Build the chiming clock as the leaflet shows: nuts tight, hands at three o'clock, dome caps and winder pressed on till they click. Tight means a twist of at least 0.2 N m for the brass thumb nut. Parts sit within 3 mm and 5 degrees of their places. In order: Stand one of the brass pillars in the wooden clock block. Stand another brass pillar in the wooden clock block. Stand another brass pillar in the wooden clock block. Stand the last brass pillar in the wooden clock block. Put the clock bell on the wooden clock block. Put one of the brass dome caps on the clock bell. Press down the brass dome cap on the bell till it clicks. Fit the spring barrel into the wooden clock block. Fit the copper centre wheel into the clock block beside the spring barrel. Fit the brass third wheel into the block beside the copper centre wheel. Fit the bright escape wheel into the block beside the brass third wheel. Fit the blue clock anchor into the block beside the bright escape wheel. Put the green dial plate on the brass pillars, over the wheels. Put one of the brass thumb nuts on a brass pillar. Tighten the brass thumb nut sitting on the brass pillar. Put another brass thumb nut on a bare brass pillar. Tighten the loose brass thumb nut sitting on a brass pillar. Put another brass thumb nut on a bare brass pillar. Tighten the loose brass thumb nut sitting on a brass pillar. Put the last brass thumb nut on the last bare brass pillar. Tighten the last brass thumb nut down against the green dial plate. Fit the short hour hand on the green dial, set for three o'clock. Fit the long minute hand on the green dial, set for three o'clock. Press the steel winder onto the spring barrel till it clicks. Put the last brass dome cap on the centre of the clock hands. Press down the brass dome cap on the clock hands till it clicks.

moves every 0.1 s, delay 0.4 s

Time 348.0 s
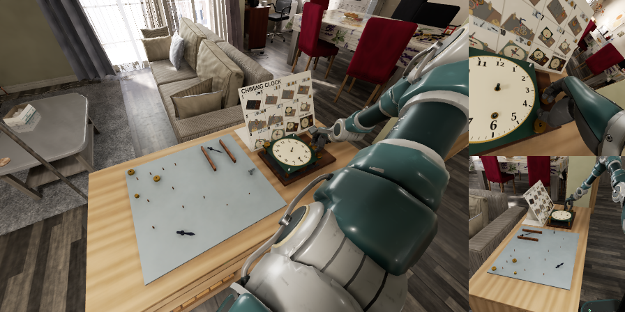C548 R591641389500600505509495599023t519531624i524570626m506569625r491541566l479539560e584529313 E451547

R491499487t501495501
R487499490t503497501
R488500492498500500500t504498500
R493500493495500500500t504499500
R497500494495500500500t503500500
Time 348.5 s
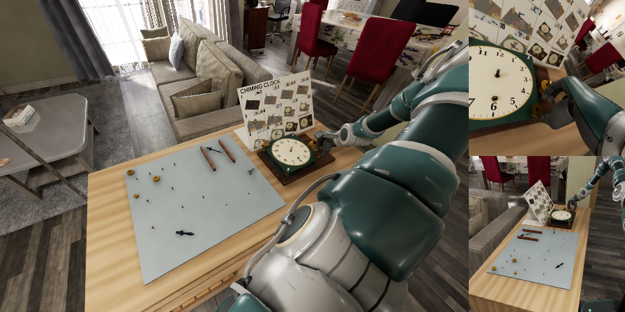C548 R593641383500600505509495599028t511526624i524570626m506569625r491541566l479539560e586527310 E451547

Rt501501500
Rt500501500
Rt499501500i500499499
hold
hold
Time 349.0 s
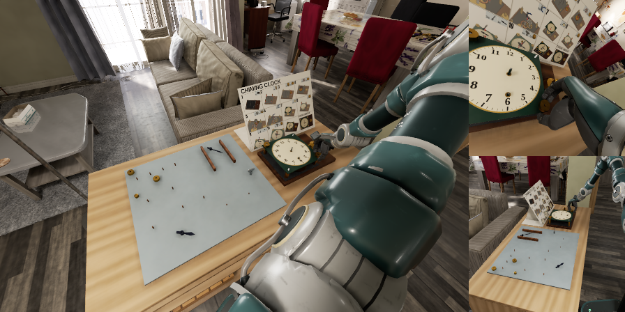C548 R590641379500600500509500600032t516523624i524570626m506569625r491541566l479539560e583524312 E451547

R499499500
R498499503503500500500
R497499506505500500500
R493500508504500500500
R489499509
R489499512
R492499514t503506499
R497499516t506510499
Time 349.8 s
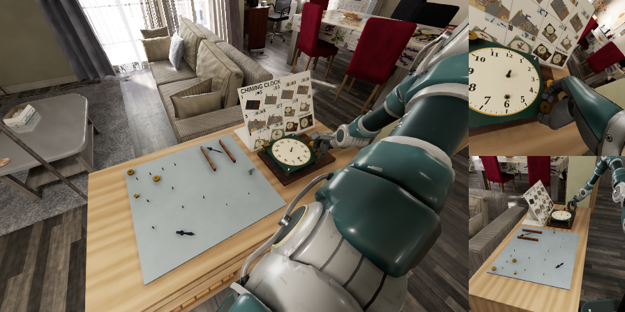C548 R589641381500600504509496600031t514523625i524569625m506569625r491541566l479539560e583524312 E451547

R501499517t508516499
R507499516502501500500t509522498
R512500511t504527497
R515500502t497520496
R513499493t496506499
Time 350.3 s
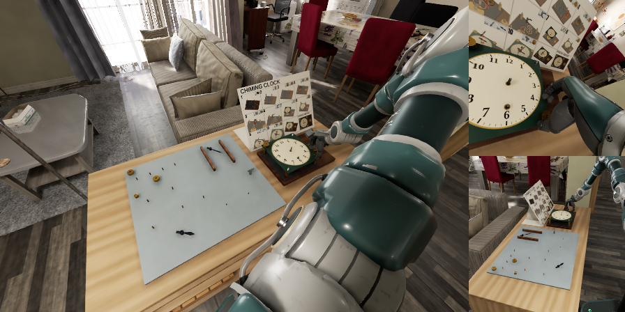C548 R586641386501600503508497600044t509510625i524569625m506569625r491541566l479539560e580526316 E451547

R509498488t496494501
R505498485t497490502
R499500484t498489502
R493501484t499487503
R488501487t501487503
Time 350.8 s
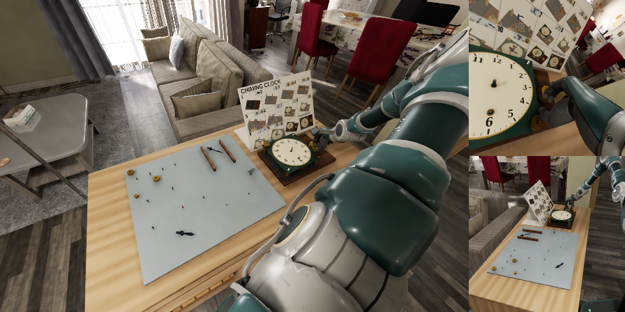C548 R592641389500600505509495599019t518535622i524569625m506569625r491541566l479539560e584529313 E451547

R484501492t504488502
R483500499
R484500504t505498500
R488500510t503502500
R493500512t502504500
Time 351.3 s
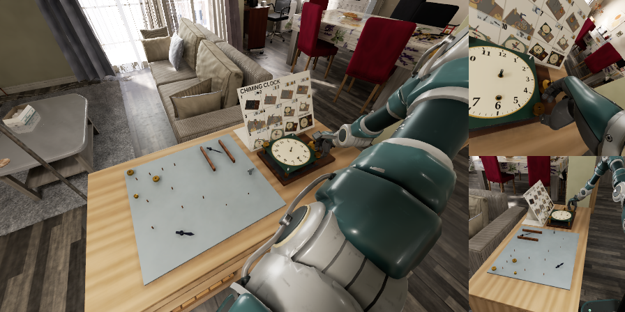C548 R592641383501600505509495599030t511524624i524569625m506569625r491541566l479539560e584526311 E451547

R499500513t500506500
R505500512t499506499
R509500510t498508499
R513500507t496509499
R515500500t494507499
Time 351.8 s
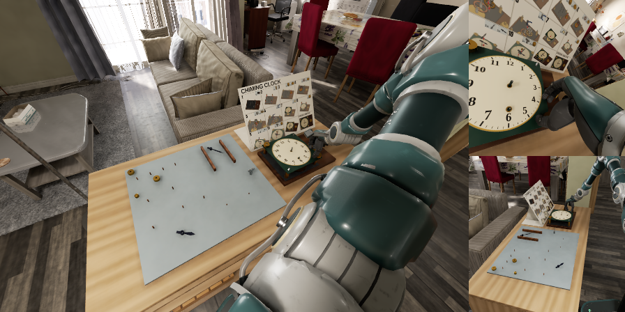C548 R586641386501600505509495599036t518518625i524569625m506569625r491541566l479539560e579525316 E451547

R515500493t492503499
R511500487t493499500
R507500484t494496500
R500500482t496493501
R494500483t498492501
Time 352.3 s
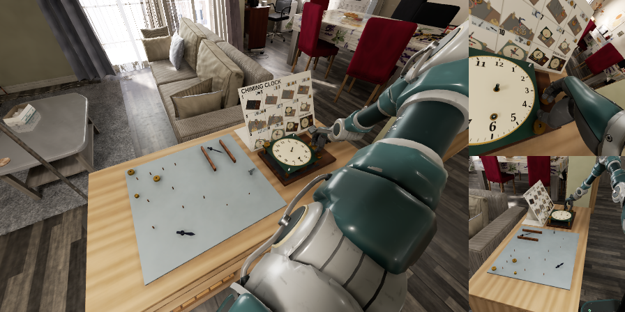C548 R590641390500600505509495599026t519528624i524569625m506569625r491541566l479539560e583529314 E451547

R489499488t501493501
R485499494t503495501
R484499500t505497501
R485500504t506500501
R489500510t506503500
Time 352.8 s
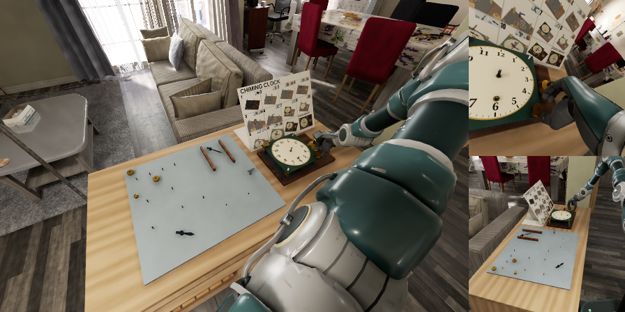C548 R592641384501600505509495599027t510527623i524569625m506569625r491541566l479539560e584527311 E451547

R493500513t505506500
R498500515t505509500
R504500515t503511499
R510500512t501512499
R514500507t498510498
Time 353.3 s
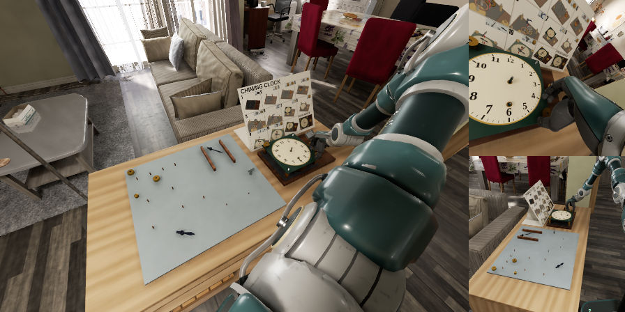C548 R586641384501600505509495599038t512516625i524569625m506569625r491541566l479539560e580524315 E451547

R514500499t497505499
R513500493t496501499
R509499488t496496500
R506499485t496493501
R500500483t496490502
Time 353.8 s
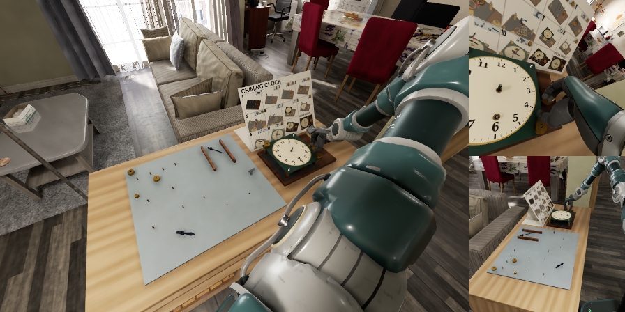C548 R590641390500600505509495599025t518529624i524569625m506569625r491541566l479539560e582528315 E451547

R494500483t498488502
R488501485t500487502
R485500490t503489502
R488500492497500500500
R494500493495500500500t503498501
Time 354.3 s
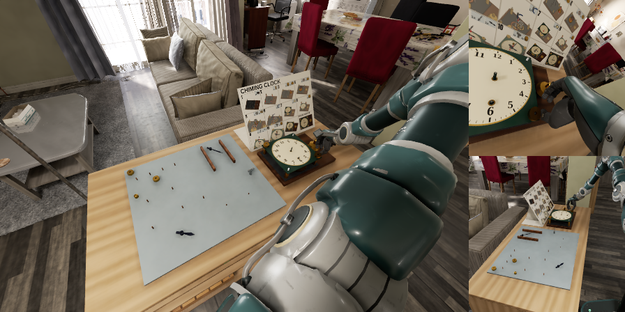C548 R593641385501600505509495599023t512531623i524569625m506569625r491541566l479539560e585528311 E451547

R498500495496500501500t501504500
Rt501506499
hold
hold
hold
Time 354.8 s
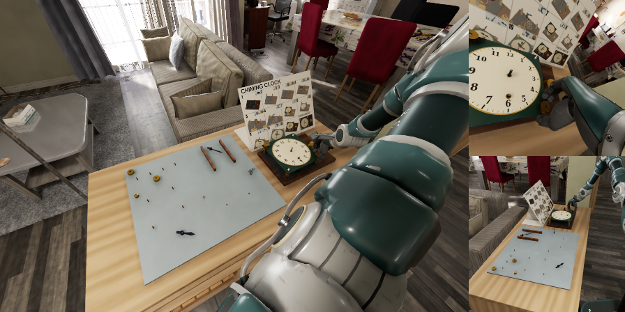C548 R589641380501600501509499600036t515518625i524569625m506569625r491541566l479539560e582524312 E451547

R500498502503500499500
R499498505505500499500
R494499507
R490500509502500500500
R490499512t500503500
R492499514
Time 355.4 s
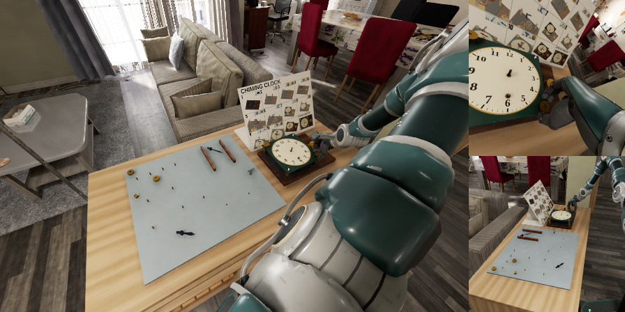C548 R589641381501600502509498600030t515524624i524569625m506569625r491541566l479539560e582524312 E451547

R498499515t502509499
R504499516t501512499
R510499512t498511498
R514499506t496508499
R514499498
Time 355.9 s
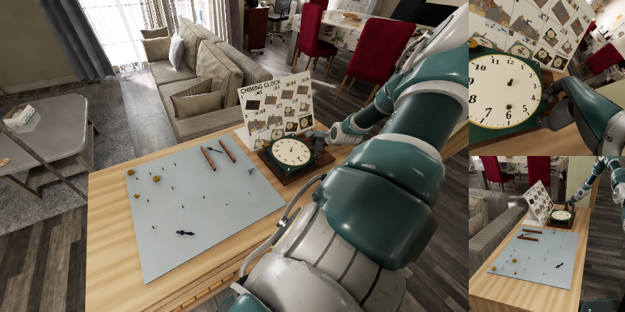C548 R586641386500600505509495600038t515516625i524569625m506569625r491541566l479539560e580525316 E451547

R512499493t498499500
R509499489t499495500
R505500486t500493501
R499500484t500493501
R493501484t501491501
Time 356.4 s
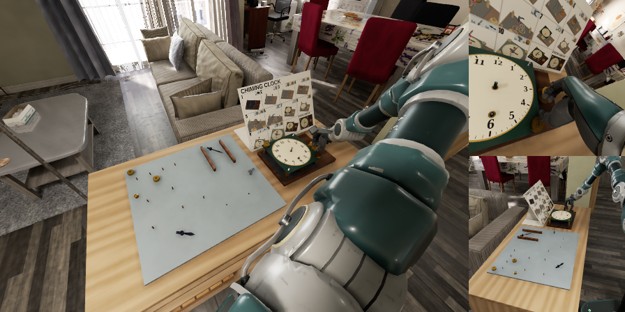C548 R591641389500600505509495599023t515531624i524569625m506569625r491541566l479539560e583528314 E451547

R488499487t502493501
R485499491499500500500t504494501
R488500493497500500500t504497501
R494501493495500501500t503500500
R498500495496500501500t500503500
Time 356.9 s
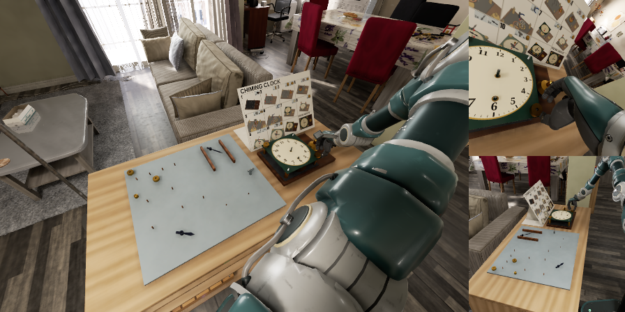C548 R593641384501600505509495599027t512527623i524569625m506569625r491541566l479539560e585526311 E451547

R500499497t499504500
hold
hold
hold
R499499500
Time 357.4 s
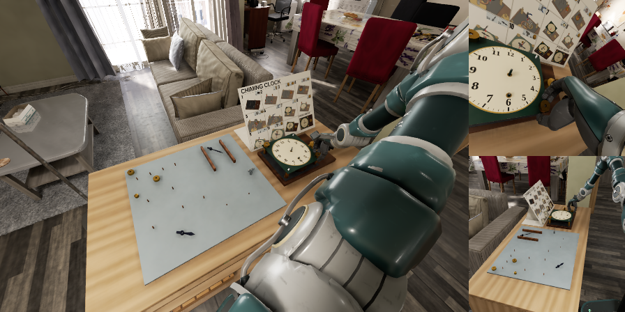C548 R589641380500600500509500600032t516522625i524569625m506569625r491541566l479539560e582524312 E451547

R498499500500499500500
R498499500500495500500
R499499500500491500500
R499499499500489500500
R498499499500489500500
R498499500500489500500e530530471
R498499500500488500500
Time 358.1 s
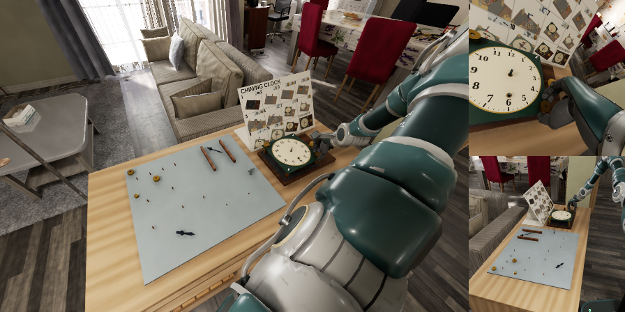C548 R589641380500600500506500600030t515524625i524569625m506569625r491541566l479539560e584524310 E451547

R498499499500488500500
R498499499500489500500e519536477
R497499500500489500500
R498499500500484500500
R498498500500476500500
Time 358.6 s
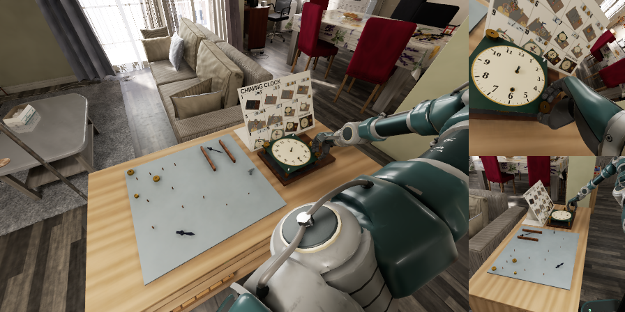C548 R589641380500600499487501599030t515524625i524569625m506569625r491541566l479539560e598536297 E451547

R498498500501471501500
R497499500501468501500
R498499500500460500500
R498498500500452500500
R498498501500447500500
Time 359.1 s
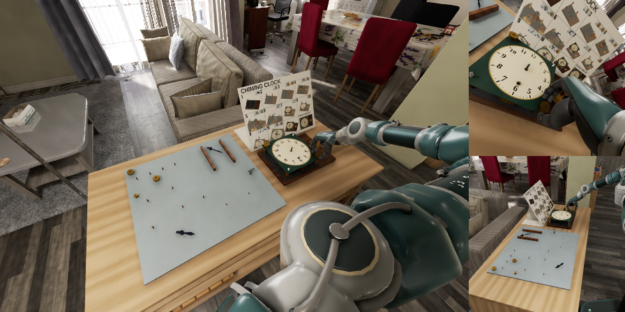C548 R589641380501600499460501592030t515524625i524569625m506569625r491541566l479539560e605553287 E451547

R499498501500450500500
R499497501500465500500
R499497499500481500500
R499498497499490500500
R499499498499492499500
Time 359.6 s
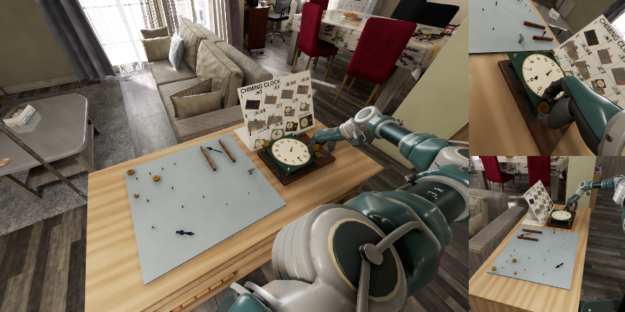C548 R589641380500600500409500541030t515524625i524569625m506569625r491541566l479539560e601569296 E451547

R499499499500491499500
R499499498500491500500
R499498498500491500500
R499498498500492500500
R498498497500492500500
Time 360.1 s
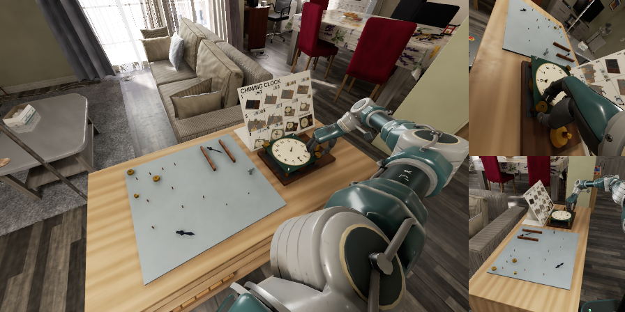C548 R589641380500600500400500505030t515524625i524569625m506569625r491541566l479539560e594569308 E451547

R499498497500491500500
R500497497500491499500e490508510
R499497497500492499500e492515506
R498499496500495500500
R498499496
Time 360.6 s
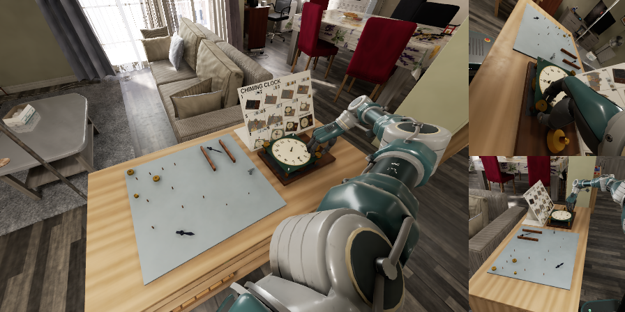C548 R589641380500600500401500489030t515524625i524569625m506569625r491541566l479539560e590569313 E451547

R498498496
hold
hold
hold
hold
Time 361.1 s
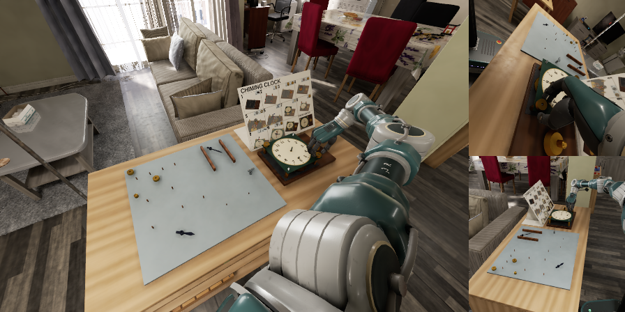C548 R589641380500600500403500477030t515524625i524569625m506569625r491541566l479539560e587572316 E451547

hold
R499501494
R499503492t500504499i500499500m500498500
R499503493t500506499i500496500m500496500
Rt500505500m500496500
R498498497t500503500i500496500m500496500
Rt500498500i500496500m500496500
Ri500501500m500495500
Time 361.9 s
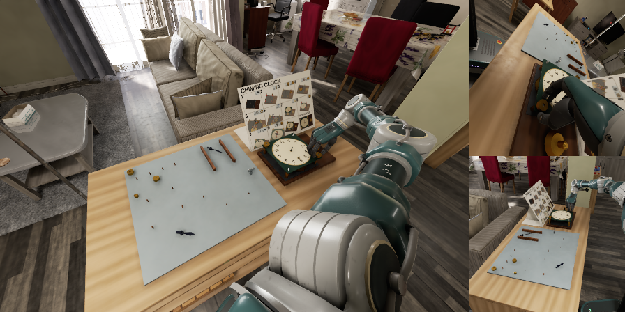C548 R589642380500600500403500477029t515525625i524569625m506569625r491541566l479539560e587572315 E451547

Rt500506498i499499499m500498499
Rt501517496i499494498m500494497r499500498l500500498
Rt501519495i499492498m500493496r500500497l501500497
Ri499492498r500500497
R498498496500501500500m499492497r500500497l501501497
R497499496500507500500r500500497
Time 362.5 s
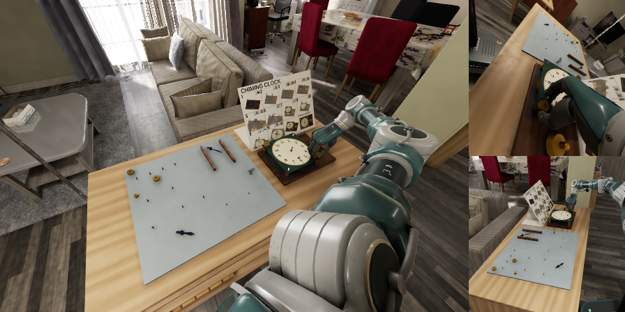C548 R589642379500600500403500477022t516527624i524565625m506563626r491541566l479539560e588573315 E451547

R497499496500514500500r500500497l500500498
R497499496500518500500t502519494i499492498m500492497r500500497l500500498
R497499497500519500500t503521493i499491497m500491496l500500498
R497499497500520500500t505524492i498491497m500489495r500501498l500501498
R497500498500519500500i498491497l500501498
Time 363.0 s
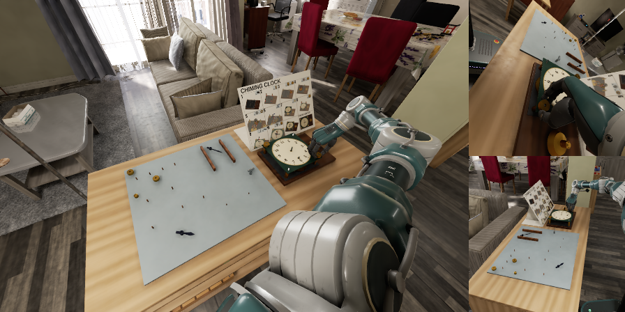C548 R589642379500600500402500481019t515529624i524564625m506563625r490540561l479540555e588573313 E451547

R497500498500519500500t507524492r499501498
R497500498500519500500t508524491l500501499
R497500498500520500500
R497500498500520500500t509525491r500502499
R497499499501519500500
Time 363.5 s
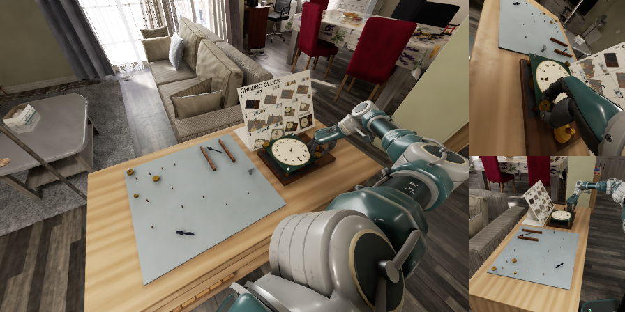C548 R589642379500600500401500517017t512530624i524562624m506562624r490541557l479541552e596575303 E451547

R497499499501519500500
R497500499500519501500t510525491
R496500499500519501500
R496500499500519500500
R496500499500520500500
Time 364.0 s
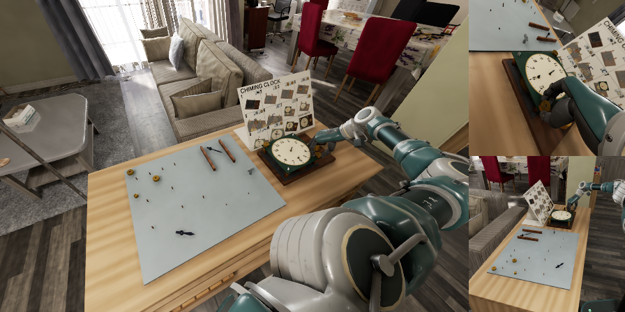C548 R589642379501600500412501548017t512530624i524562624m506562624r490543556l478542551e601576292 E451547

R496500499500520500500
R496500499500519500500e503496491
R497501499500519500500t510525491e503493494
R497501499500518500500
R497501499500512500500
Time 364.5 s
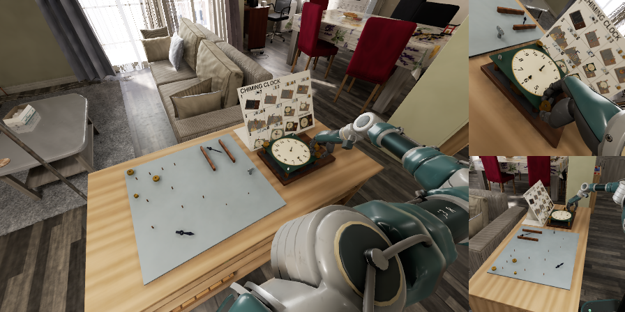C548 R589642379500600500433500574017t513530624i524562624m506563624r490543556l478542551e604574285 E451547

hold
hold
Rt511525491
Rt509519494i498494498m500491497
Rt503507498i499498499m500497499
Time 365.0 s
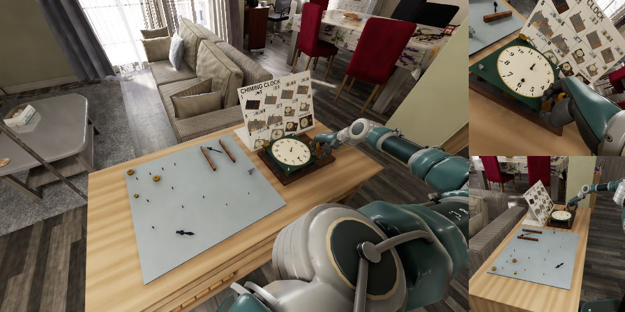C548 R589642379500600500455500589017t513530624i524561624m506564625r490543556l478542551e606570281 E451547

R498501500t500499500i500501500m500501500
Rt500499500i500501500m500501500
Rt501499500i500502500m500502500
Rt501499500i500503500m500503500
Rt501498499i500504500m500504500
Rt501498500m500504501
Ri501504501m500504501
R499500500
hold
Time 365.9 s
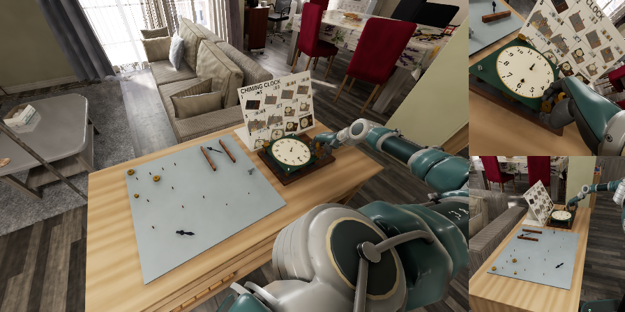C548 R589642379500600500455500589023t512526624i524564624m506566624r490543556l478542551e606570281 E451547

Rm500503501
Rm500502501
Ri500503501
R499499500
R499498500t502502500i499501501m500500501r500497510l501497509
R499498500t502504501i499497501m500496501
R499498500i500496500
Rt501504500i500494500m500494500
Rt501499500i500494500m500494500
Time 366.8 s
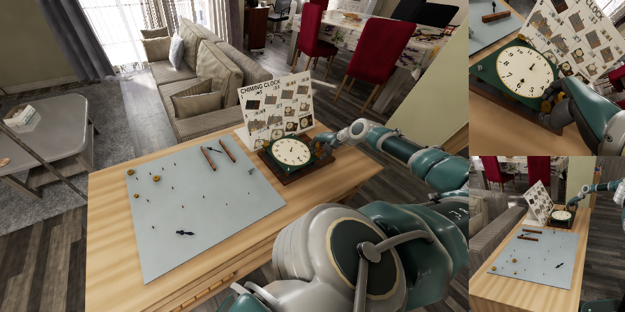C548 R589642379500600500455500589029t513525624i524568625m506570625r490543556l478541551e606569281 E451547

Ri500495500m500494500
Rt501508498i499497499m500498498l500500499
Rt502519495i499495498m500495497r500500498l500500498
Rt503528491i498491496m500491495r500500497l501500497
R499499499t503527490i498488495m500489495r500500497
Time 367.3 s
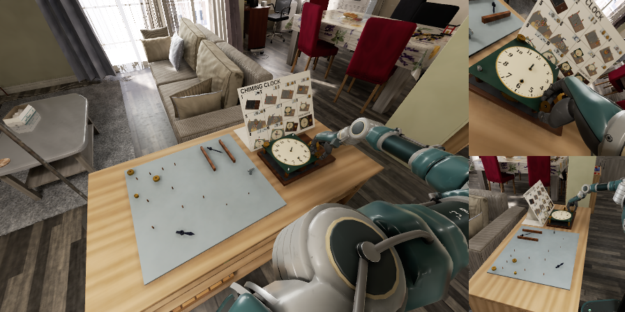C548 R589642379500600500455500589022t515526625i524562626m506563626r490540566l479539560e606569281 E451547

R499499500500502500500t503526491i498487495m499488495r500500497l501501497
R498499500500507500500r500500497
R499499500500513499500r500500497l500500498
R499499500500516499500m500488495r500500497l500500498
R499499500500517499500
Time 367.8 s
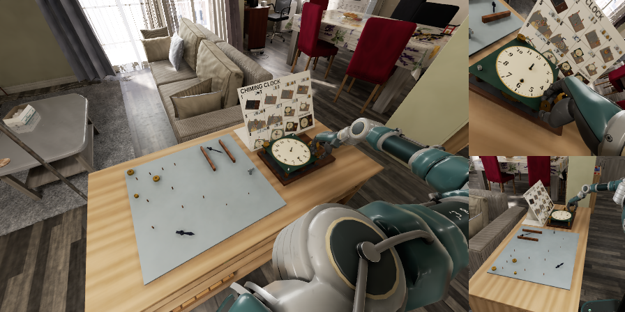C548 R589642379500600500455500589018t514530624i524562625m506563625r490540563l479539557e606569280 E451547

R499499500500517500500t506526491r500501498l500501498
R499500500500517500500e499486507
R500500500500517500500t509526490r500501498l500501498
R500499500500516500500
R500499500500511500500t511526490r500501499l500501499
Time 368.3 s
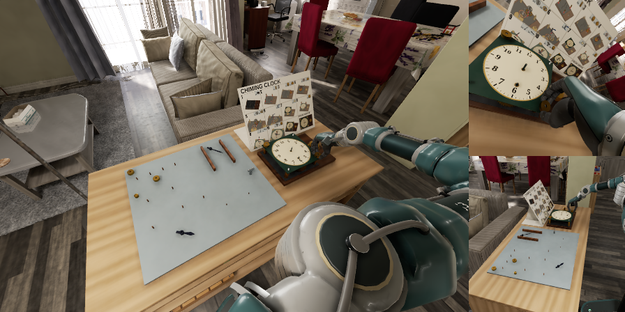C548 R589642379501600500477500597017t511530624i524561625m506563625r490540559l479539553e607562281 E451547

hold
hold
Rt504525491i498490497m499486494r499502499l500501500
Rt503519494i498493498m500490496r499501499
Rt501507498i499498499m500496498r500499500l501500500
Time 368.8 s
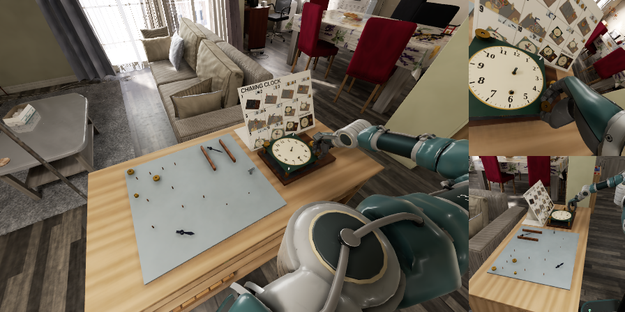C548 R589641379500600500500500600017t511529624i524560625m506563625r490541557l478541551e607556283 E451547

R502500499500499499500t500499500i500501500m500501500l500499500
R502500498499491500500t500499500i500501500m500501500
R501500498499481500500t500499500i500502500m500502500
R501500499500475500500t500498500i500502500m500502500
R500499500500471500500t499496500i500505500m500505500r500500502l501500501e500533496
R499499499500469500500t499496500i500506500m500504500r500499504l501498503
R497499499500478501500t499498500i499505500r500501505l501499505
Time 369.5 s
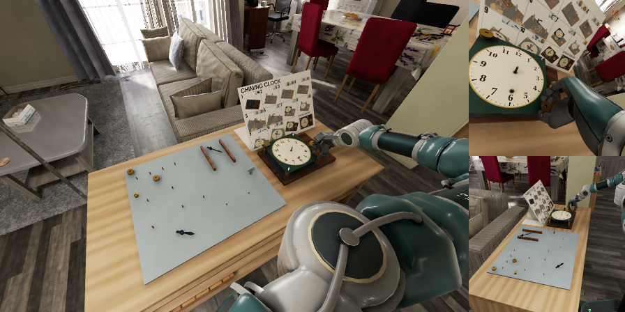C548 R589641379500600499492500600021t516528624i524562625m506565626r490541556l478541551e607556283 E451547

R498500499500490501500i499502500r500499505l500499503
R499499499500498500500r500499504l500500502
Rr500499503l500500502
Rr500500502
Rt500501500r500500502l500500502
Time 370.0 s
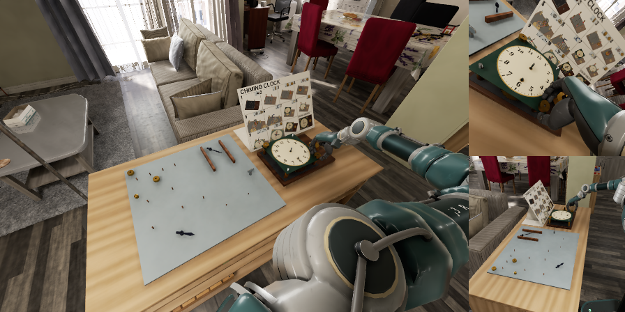C548 R589642379500600500452500587031t516524624i524570625m506570626r490541561l479540555e606568282 E451547

hold
Rl500500502
Rl501500501
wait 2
R498499499
R497499499t499502500i500499500m500497500
Rt499504500i500496500m500495500
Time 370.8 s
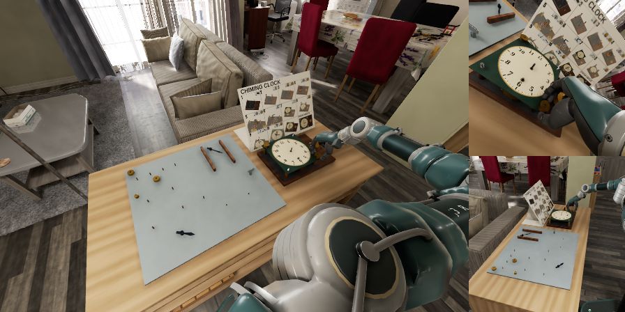C548 R590642379500600500451500587030t516524624i523569625m506570626r490540566l479540559e606568282 E451547

Rt500504500m500495500
Rt500504500i500496500m500494500
Rt500499500i500496500m500497500
Ri500496500m500500499
R499500499i500495500
R499500499500506500500t500504500i500499500m500497499
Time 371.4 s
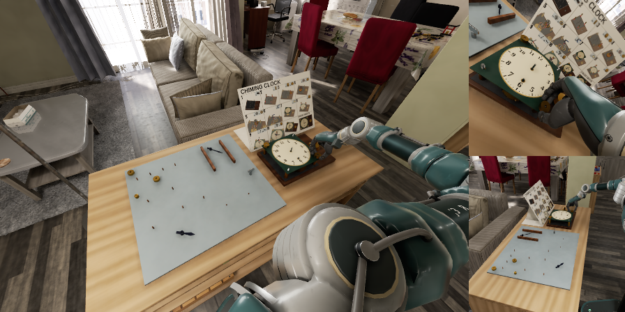C548 R589642379500600500451500587023t515527624i523566625m506565626r490540566l479540559e606568282 E451547

R499500499500512500500t501513497i499495498m500492498r500501498l500500499
R500500499500516499500t502516496i499494498m500491498r500500497l500500497
R499500499500517499500t502517495i499492497m500491496
R499500499500517500500t503517495m499490496r500500497l501500498
R500500499500517500500t505519494i498491497m499489495r500500497l501501498
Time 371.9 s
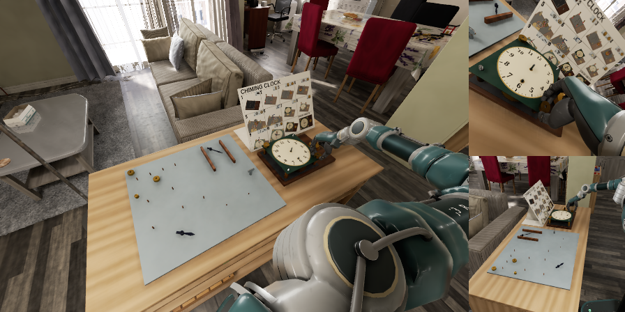C548 R589642379500600500456500590021t514527625i524562626m506564625r490540566l479540559e606568282 E451547

R500500499500517500500t507521493i498490497m499488495l500501498
R499500499500516499500t507524492i497488496m499487494r500500497l500500498
R499500500500511500500t508523492l500500498
R499500500500506500500r500501497l500501498
Ri498490496l500501498
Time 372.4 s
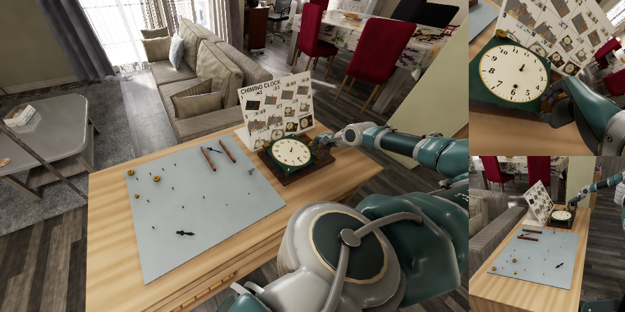C548 R589642379500600500483500599018t512530624i524562625m506563625r491540561l479540555e606557283 E451547

Rt510524491r499501498
Rt508520494i499492497m500489496
R501499499t499507499i500497500m500496499r500500501
R502499499500499500500t495499500i500501500m500501500l500500501
R502500499500492500500t495498500i499502500m500501500
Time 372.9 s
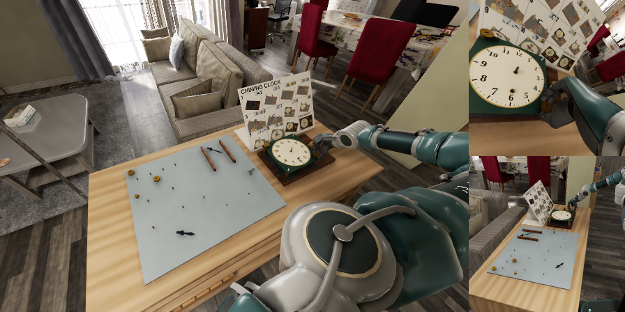C548 R589642379500600500496500600017t513530624i523560625m505563625r491541557l479541552e606552285 E451547

R502500499500483500500t496498500i499502500m500502500e502516496
R500499499500477500500t497498500i500502500m500502500
R499499499500472500500t499496500i500503500m500504500
R498499499500468500500i500503500
R497498500500475501500
